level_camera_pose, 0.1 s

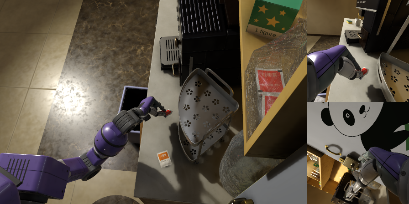R -55 703 -162, 10 -10 99, 99 1 -10, 96, tips 15 -12 123, 21 106 124, 4 106 125, -13 107 122. L -51 1066 491, 64 77 0, 2 -2 -100, 0, tips 15 -36 125, 17 -51 126, 6 -45 63, -10 -43 56. Camera 1124, -8 89 45, 100 9 0
R486676210510490599599501490096t500500500i500500500m500500500r500500500 L487766373564577500502498400000t500500500i500500500m500500500r500500500

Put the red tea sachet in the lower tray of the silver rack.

Lt503474490i505523489r500499500
